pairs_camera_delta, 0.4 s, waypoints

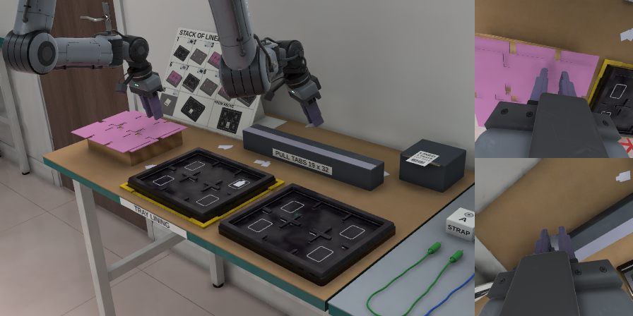R 210 -105 1660, 41 76 51, 36 37 -85, 19. L -242 -131 1798, 21 81 54, 71 25 -66, 24. Base. Camera 732, -7 -90 -42

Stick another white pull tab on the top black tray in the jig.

R: position x=-114 y=+42 z=-88 rotation rx=-1.4 ry=-9.5 rz=-1.9 grip=-1 | L: position x=+0 y=+0 z=+0
